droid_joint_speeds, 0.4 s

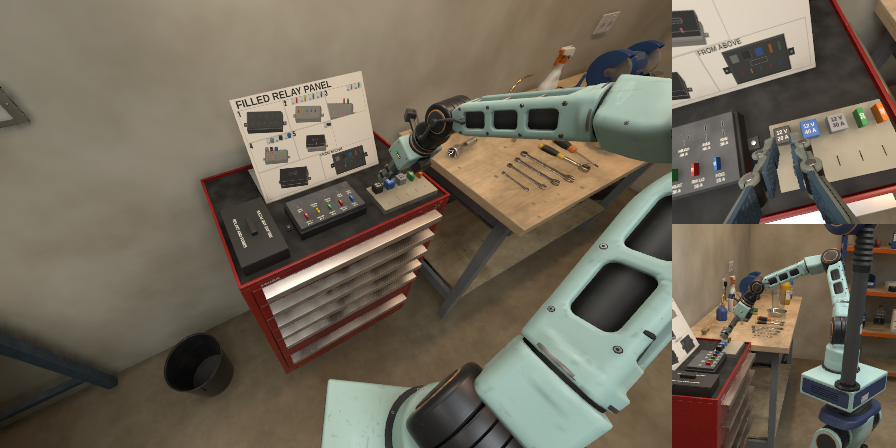R joints 50 49 68 103 128 -34 3, 631 54 104, 42 29 -86, 55 -83 0, 17. Torso joints 435. Camera -3 142 608, 65 6 -76, 9 -100 0

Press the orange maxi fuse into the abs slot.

[0.13, 0.38, 0.07, -0.51, 0.06, -0.28, -0.55, 0.88, 0.000]
